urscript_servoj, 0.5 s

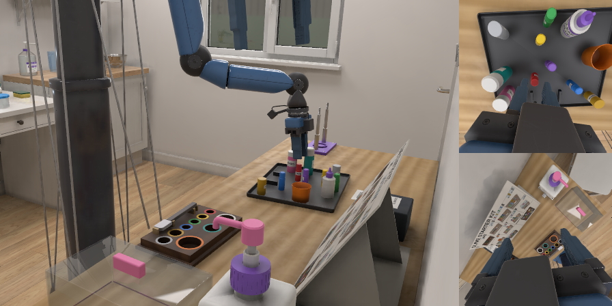R joints -11 60 58 0 -109 33, 731 -84 483, 15 3 -99, -36 -93 -8, 94. L joints 47 4 82 5 -78 -37, 367 498 97, 15 3 -99, 19 -98 0, 30. Torso joints 845. Base. Camera 1193 -606 517, -69 66 -30, 68 73 4
servoj([-0.1990, 1.0447, 1.0118, 0.0017, -1.9028, 0.5735]) # right
rq_move(0) # right
servoj([0.8268, 0.0672, 1.4238, 0.0912, -1.3677, -0.6442]) # left
rq_move(175) # left
set_torso([0.845])
set_base([0.000, 0.000, 0.0000])

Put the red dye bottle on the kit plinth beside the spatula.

servoj([-0.1991, 1.0453, 1.0108, 0.0019, -1.9023, 0.5736]) # right
servoj([0.8292, 0.0826, 1.3254, 0.0925, -1.2851, -0.6549]) # left
set_base([0.000, 0.000, 0.0001])
